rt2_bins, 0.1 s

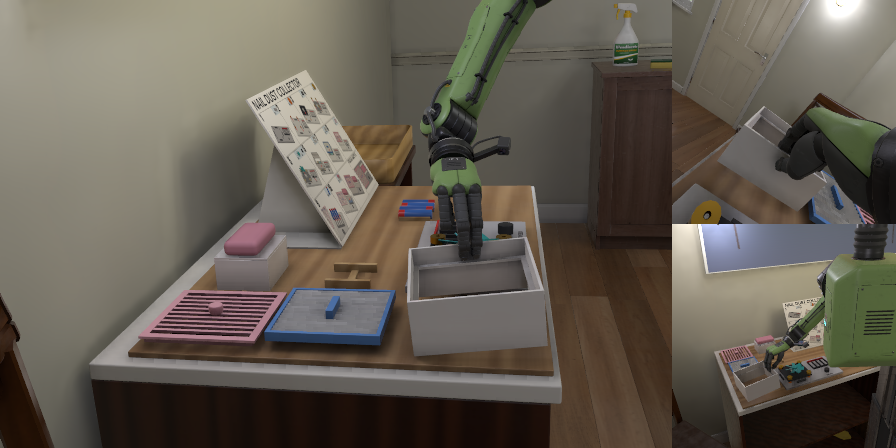R 305 -436 876, 32 23 -92, 81 44 39, 0, tips 15 41 124, 23 54 125, 7 54 126, -10 42 56. Base. Camera 1222 24 1238, -76 -57 -30, -58 81 -6

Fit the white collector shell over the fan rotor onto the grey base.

0 128 128 129 129 127 130 255 128 128 128 128 128 128 128 128 128 128 128 128 128 128 128
